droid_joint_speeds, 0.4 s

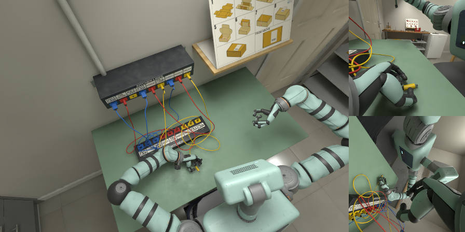R joints 86 119 -50 115 -26 86 12, 417 -248 1077, 55 66 -50, -77 64 0, 13, tips 15 22 90, 14 58 91, 5 37 63. L joints 111 64 -105 117 -30 47 132, 362 43 823, -72 -17 -67, -23 97 0, 13, tips 14 -22 91, 14 -57 92, 5 -37 63. Torso joints 105. Base. Camera 228 210 1806, 43 -17 -88, -43 -90 -3

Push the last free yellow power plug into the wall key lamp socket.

[0.00, 0.00, 0.00, 0.00, 0.00, 0.00, 0.00, 0.84, 0.000, 0.000, 0.000, 0.000, 0.000, 0.000, 0.000, 0.000, 0.000, -0.07, -0.06, 0.00, 0.01, -0.01, -0.07, -0.03, 0.84, 0.000, 0.000, 0.000, 0.000, 0.000, 0.000, 0.000, 0.000, 0.000, 0.000, 0.000, 0.000, 0.000]
